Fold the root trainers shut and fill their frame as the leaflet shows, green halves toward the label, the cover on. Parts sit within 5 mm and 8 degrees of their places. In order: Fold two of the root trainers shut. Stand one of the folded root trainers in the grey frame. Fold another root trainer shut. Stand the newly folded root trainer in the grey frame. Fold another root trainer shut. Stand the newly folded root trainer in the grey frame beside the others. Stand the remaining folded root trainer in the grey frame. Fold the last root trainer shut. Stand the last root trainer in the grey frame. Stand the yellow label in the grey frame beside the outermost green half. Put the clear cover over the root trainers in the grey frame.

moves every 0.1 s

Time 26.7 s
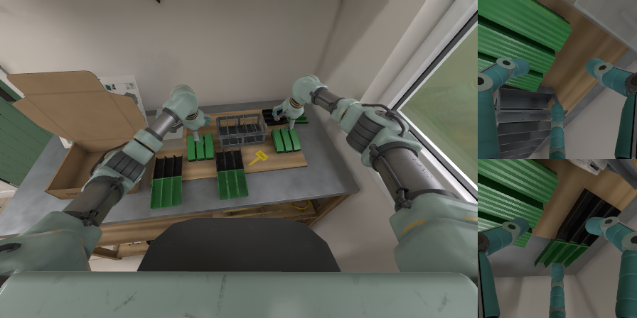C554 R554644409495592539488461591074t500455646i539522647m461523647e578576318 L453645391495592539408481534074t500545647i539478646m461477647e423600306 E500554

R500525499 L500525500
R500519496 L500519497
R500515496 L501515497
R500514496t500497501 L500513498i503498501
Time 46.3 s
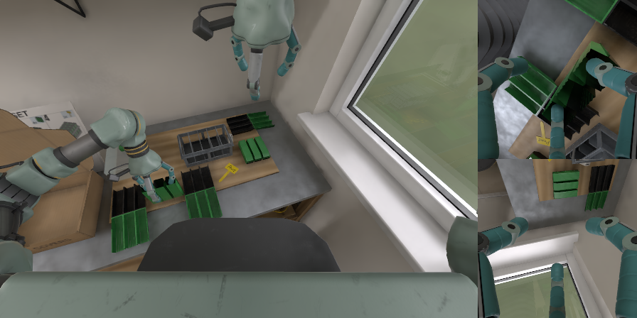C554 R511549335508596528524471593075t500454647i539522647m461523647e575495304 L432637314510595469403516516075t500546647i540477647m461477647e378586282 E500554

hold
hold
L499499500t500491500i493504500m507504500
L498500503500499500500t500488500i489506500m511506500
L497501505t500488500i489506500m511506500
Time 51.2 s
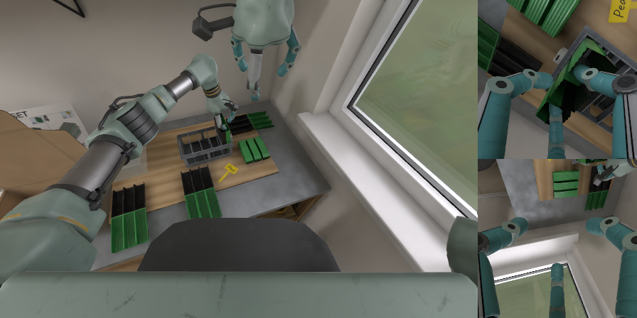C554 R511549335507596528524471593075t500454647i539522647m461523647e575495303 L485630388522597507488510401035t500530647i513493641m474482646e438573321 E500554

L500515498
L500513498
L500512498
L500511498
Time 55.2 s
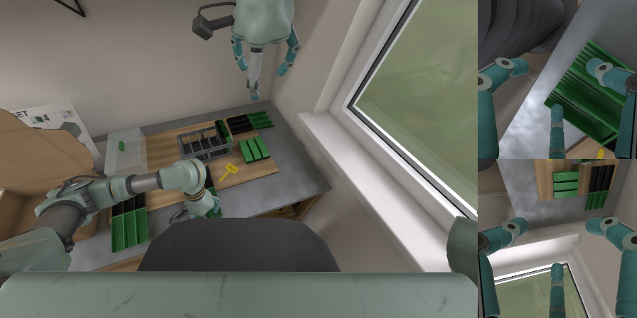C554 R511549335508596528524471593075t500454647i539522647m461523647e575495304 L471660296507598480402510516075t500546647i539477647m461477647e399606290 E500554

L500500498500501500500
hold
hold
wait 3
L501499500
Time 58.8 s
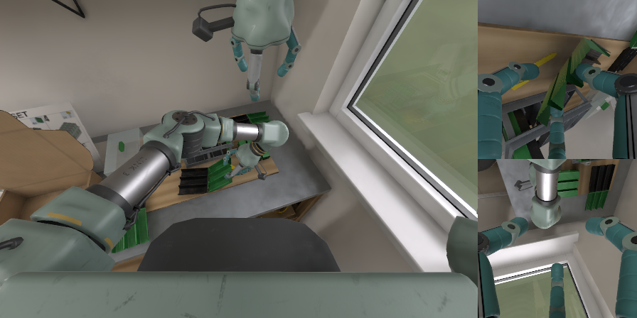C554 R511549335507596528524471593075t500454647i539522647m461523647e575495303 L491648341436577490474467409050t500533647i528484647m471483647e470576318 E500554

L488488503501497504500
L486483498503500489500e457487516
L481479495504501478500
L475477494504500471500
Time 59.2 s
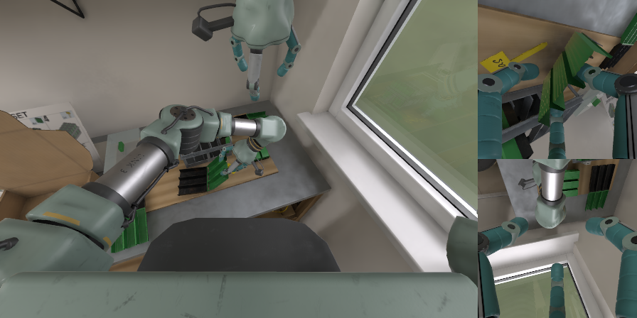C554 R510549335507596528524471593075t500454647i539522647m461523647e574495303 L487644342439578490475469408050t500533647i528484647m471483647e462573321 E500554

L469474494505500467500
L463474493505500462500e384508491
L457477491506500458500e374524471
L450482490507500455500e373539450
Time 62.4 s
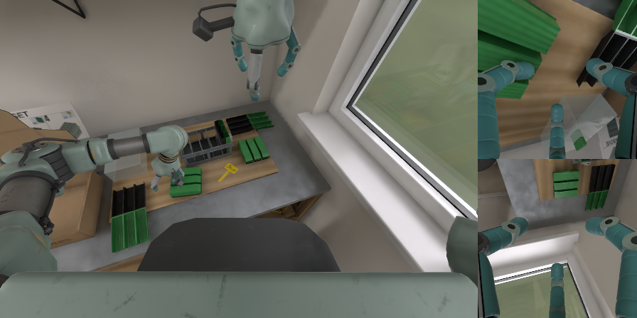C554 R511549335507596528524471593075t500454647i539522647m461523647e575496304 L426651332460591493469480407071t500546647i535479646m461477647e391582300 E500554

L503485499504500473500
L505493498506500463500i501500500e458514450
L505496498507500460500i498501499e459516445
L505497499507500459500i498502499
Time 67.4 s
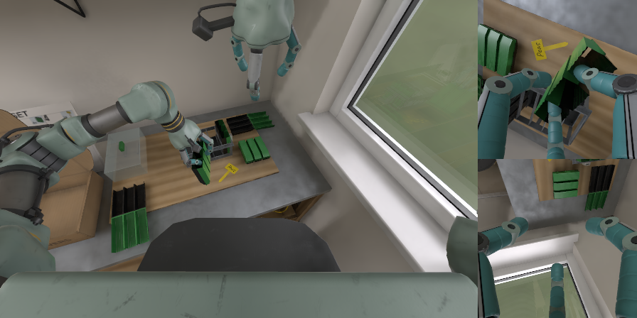C554 R511549335508596528524471593075t500454647i539522647m461523647e575495303 L469617340532595505465517408035t500530646i514492642m475481646e391574302 E500554

L510438548504492504500m509514495
L514463566505489505500
L516485576506488506500
L516500578507488505500m509515495
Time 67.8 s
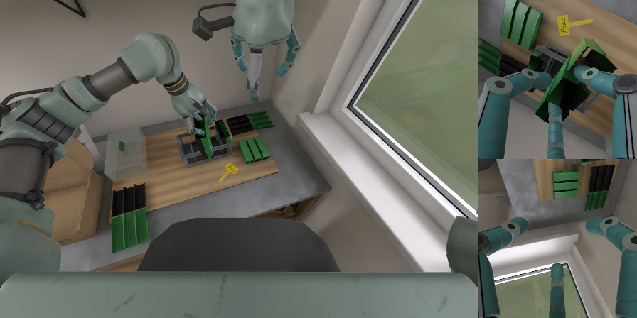C554 R511549335508596528524471593075t500454647i539522647m461523647e575495304 L472602360527596512475519405035t500530646i514491642m475482646e401563312 E500554

L515503571507489505500
L510502552506491504500
L507501531
L503500514
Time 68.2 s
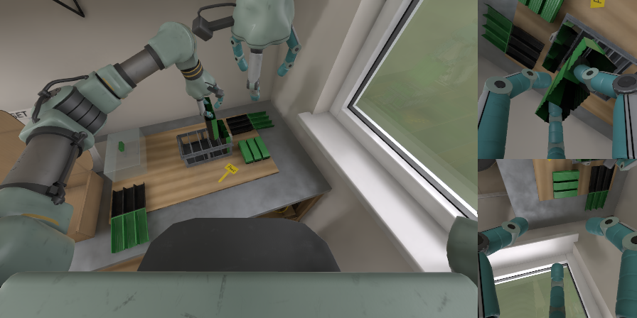C554 R511549335508596528524471593075t500454647i539522647m461523647e575495303 L476603379520596520484524404035t500530646i514491642m475482646e415561318 E500554

hold
Lm509516495
hold
hold
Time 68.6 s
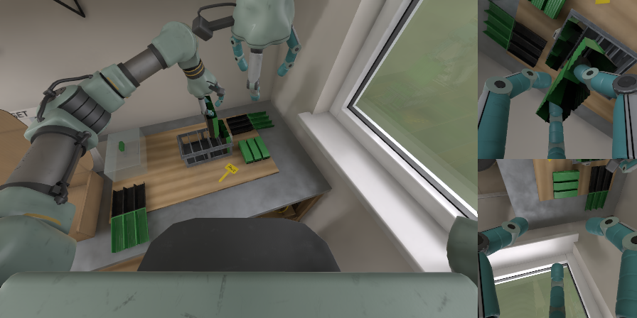C554 R511549335508596528524471593075t500454647i539522647m461523647e575495303 L476603381520596521484525404036t500530647i514491642m474483646e416561319 E500554

L501510499500498501500
L502519498499497501500
L502526498499497501500
L502525498499498501500e507519499
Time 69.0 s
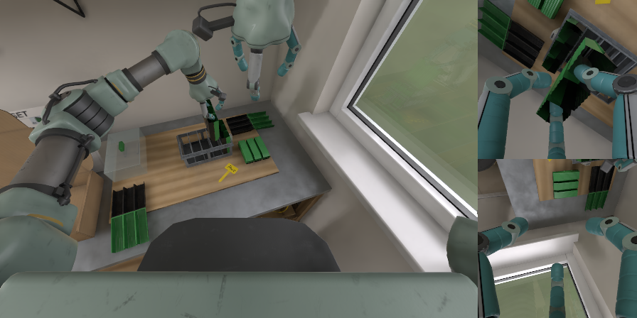C554 R511549335507596528524471593075t500454647i539522647m461523647e575495303 L476608381519596521486524404036t500530647i514491642m474483646e417564319 E500554

L501520499e507518499
L501515498e505513499
L500510498499500499500e505510500
L500508499497500498500e506506501
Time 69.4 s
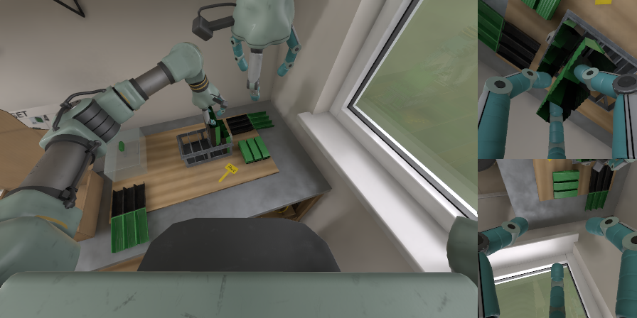C554 R511549335508596528524471593075t500454647i539522647m461523647e575495303 L476615381518596520487523404036t500530647i514491642m474483646e418569318 E500554

L499507502495500498500
L498507505493500498500
L497512508492500497500m509516495
L497518509492500497500
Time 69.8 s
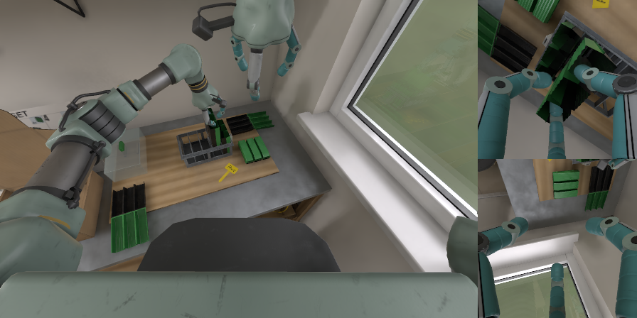C554 R511549335508596528524471593075t500454647i539522647m461523647e575495303 L476618382521597514487516402036t500530647i514491642m474483646e421570319 E500554

L497528507494499498500
L498533503496500499500
L499532500
L500526499
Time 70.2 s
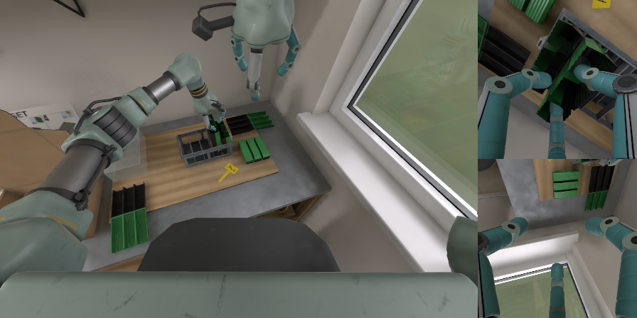C554 R511549335507596528524471593075t500454647i539522647m461523647e575495303 L475628384523597507488510401036t500531647i514491642m473483646e425574319 E500554

L500519498
L500514498
L500513498
L500512499
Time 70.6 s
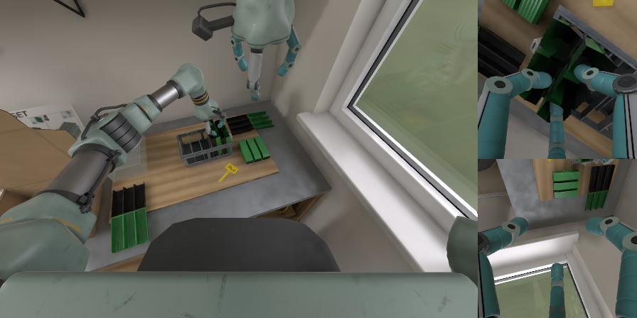C554 R511549335508596528524471593075t500454647i539522647m461523647e575495303 L475634384523597508487511401036t500531647i514491642m473483646e426578318 E500554

L500509499
hold
hold
hold
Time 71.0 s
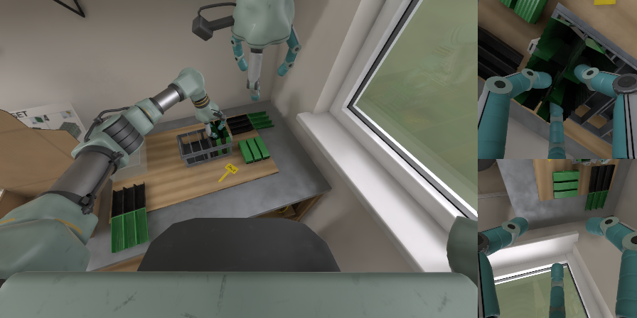C554 R511549335507596528524471593075t500454647i539522647m461523647e575495303 L475637385523597508487511401036t500531647i514491642m473483646e427579318 E500554

L500496498t500494498m505507498
L500492498t500501500m500501500
L500483499t500502500i501499500m499499500
L501474499500499500500t500502500i503498500m498499500
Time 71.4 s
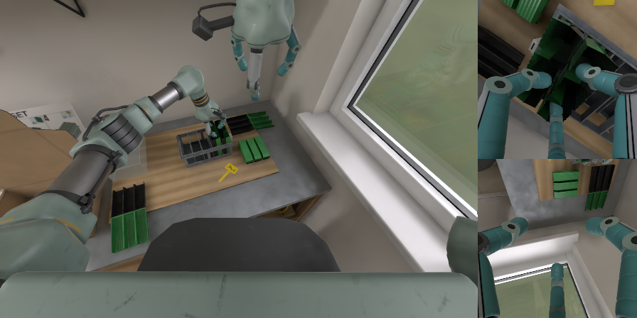C554 R511549335507596528524471593075t500454647i539522647m461523647e575495303 L475634384523597508488511401039t500533647i514491642m472482647e426578318 E500554

L500460499t500503500i504498501m497499500
L498452494500501500500t500507500i512493503m493497500
L485465474501510500500t500512500i520489504m489495500
L471487451501520500500i519490504m491496500
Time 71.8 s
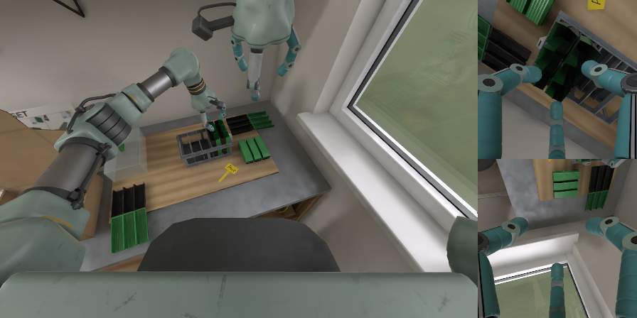C554 R511549335507596528524471593075t500454647i539522647m461523647e575495303 L473622381523597507483511402062t500542647i529483645m464478647e422572319 E500554

L460510435500527500500i513493502
L457521431500529500500i507496501
L459524432500528500500
L460525433500528501500i502499500
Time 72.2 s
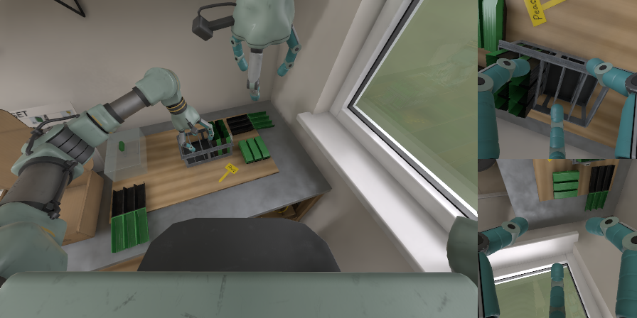C554 R511549335508596528524471593075t500454647i539522647m461523647e575495303 L460628359524597501454512412074t500546647i538478647m461477647e401578308 E500554

L461524433500528501500
L462524433499528501500
L462524434499527501500
L462524434499527501500
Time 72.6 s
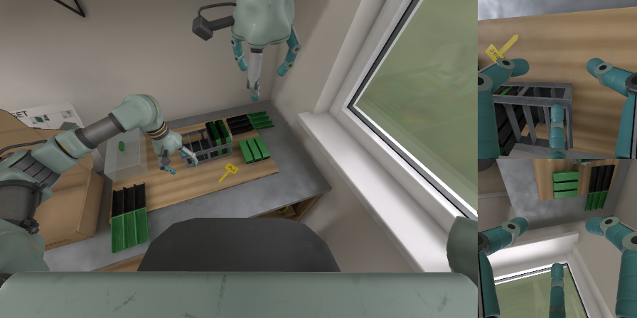C554 R511549335507596528524471593075t500454647i539522647m461523647e575495303 L447636337522597494429512431075t500546647i539477647m461477647e385582294 E500554

L461523434500527501500e465510452
L461523435500527500500
L461523435500527501500
L462523435500527501500
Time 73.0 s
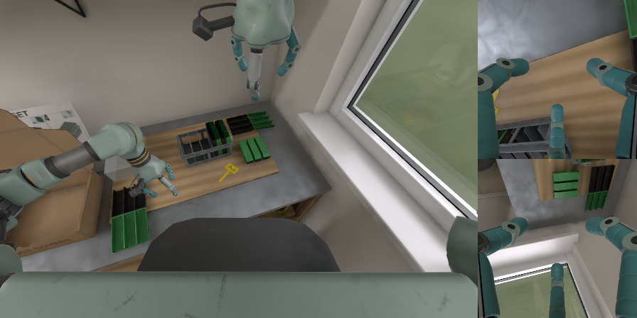C554 R511549335508596528524471593075t500454647i539522647m461523647e575495304 L434645316518598488411511456075t500546647i539477647m461477647e374585277 E500554

L462523434500528501500
L462523434500528500500
L462523434500528500500
L462523434500527501500
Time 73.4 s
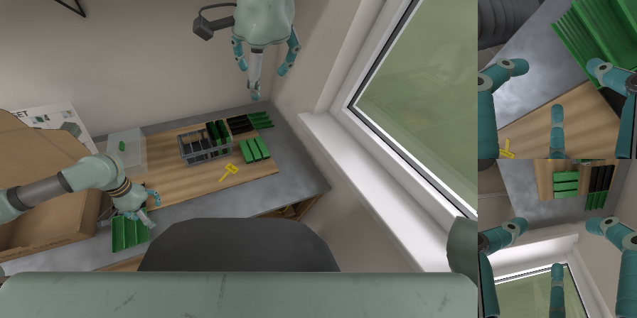C554 R511549335508596528524471593075t500454647i539522647m461523647e575495304 L421653294513598483402511486075t500546647i539477647m461477647e364581259 E500554

L463522436501527501500
L466520440501525501500
L474514455500519500500
L484509471500512500500
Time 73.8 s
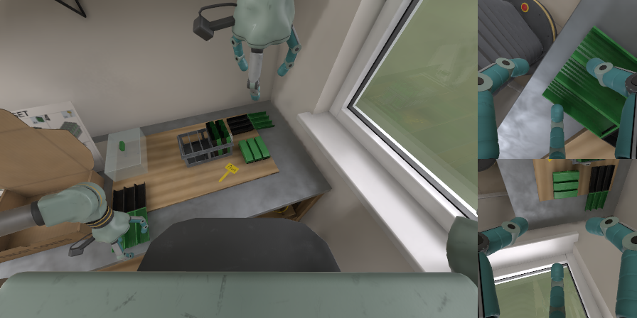C554 R511549335508596528524471593075t500454647i539522647m461523647e576496304 L410660276508598481401510513075t500546647i539477647m461477647e359572246 E500554

L493503486
hold
L500499498
hold
hold
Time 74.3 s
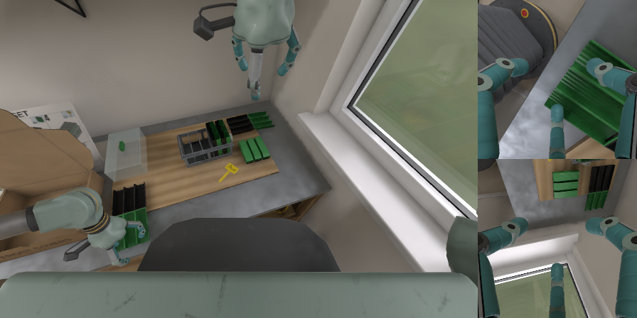C554 R511549335508596528524471593075t500454647i539522647m461523647e576496304 L409660274508598481402511516075t500546647i539477647m461477647e358570244 E500554

L500511501500500501500t500495500i496502500m504502500
L499521503t500488500i490506500m510506500
L499520504t500488500i490506500m510506500
L499509503t500489500i490506500m510506500
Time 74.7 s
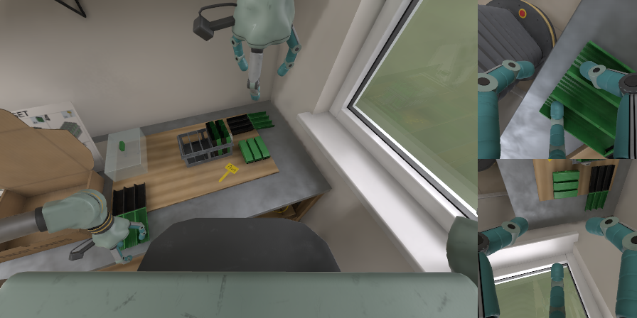C554 R511549335508596528524471593075t500454647i539522647m461523647e576496304 L408665275507598481402510516057t500536647i532482647m468481647e359574245 E500554

L499503501499501500500t500498500i498501500m501502500
Lt500498500i499501500m501502500
L502493498500500500500
L507482499502497500500i499501499
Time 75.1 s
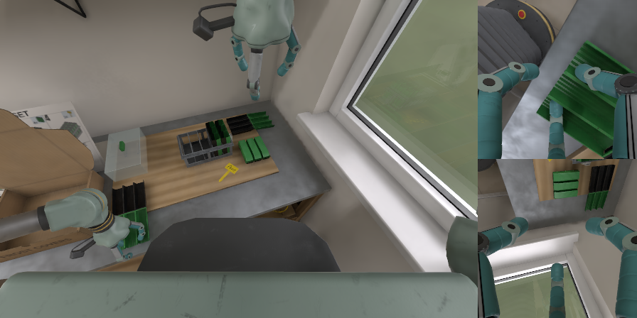C554 R511549335508596528524471593075t500454647i539522647m461523647e575496305 L408665276506598480402510516050t500532647i528484647m471482646e359574245 E500554

L521473506505488502500
L536470514508479504500
L548476523510471506500
L551483529511467507500
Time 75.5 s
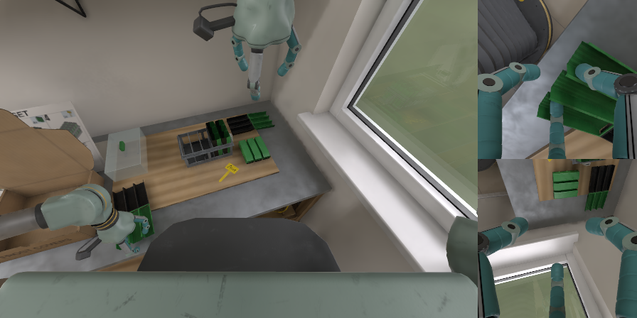C554 R511549335508596528524471593075t500454647i539522647m461523647e576496304 L417657280506599489400506498049t500532647i527485646m471482647e360576247 E500554

L550488535511466509500
L548490538511465510500
L545490542510466512500
L542491544510467514500
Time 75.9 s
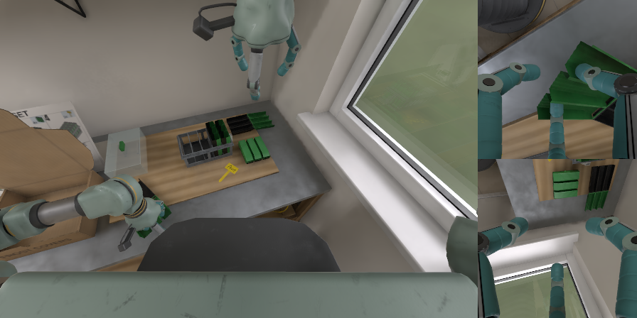C554 R511549335508596528524471593075t500454647i539522647m461523647e575496304 L432654292497600501408498461049t500532647i527485646m471482647e370591263 E500554

L538491546509468516500m502501499
L535491547508468518500
L531492549507469519500
L527492550506469520500m501501500
